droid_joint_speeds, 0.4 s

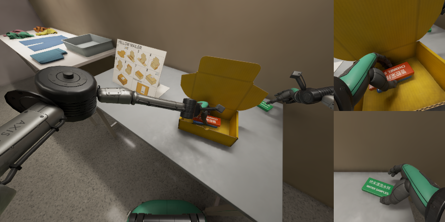R joints 56 69 -51 64 55 -36 71, 630 -602 854, 45 21 -87, 53 -84 7, 78, tips 15 1 124, 23 94 126, 7 93 125, -10 40 66, -22 39 59. L joints 97 3 -114 82 40 -33 103, 523 -205 820, -2 -41 -91, -94 33 -13, 43, tips 17 -16 125, 24 -74 125, 6 -74 125, -10 -43 56, -22 -42 51. Torso joints 218. Base. Head 0 38. Camera 153 0 1267, 68 0 -73, 0 -100 0

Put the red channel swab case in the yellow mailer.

[0.00, 0.00, 0.00, 0.00, 0.00, 0.00, 0.00, 0.19, 0.000, 0.000, 0.000, 0.000, 0.000, 0.000, 0.000, 0.000, 0.000, 0.000, 0.000, 0.000, 0.000, 0.000, 0.000, 0.00, 0.00, 0.00, 0.00, 0.00, 0.00, 0.00, 0.49, -0.002, 0.055, 0.008, 0.002, -0.032, 0.004, -0.001, -0.031, 0.005, 0.000, 0.000, 0.000, 0.000, 0.000, 0.000, 0.000, 0.000, 0.000, 0.000, 0.00, 0.00]
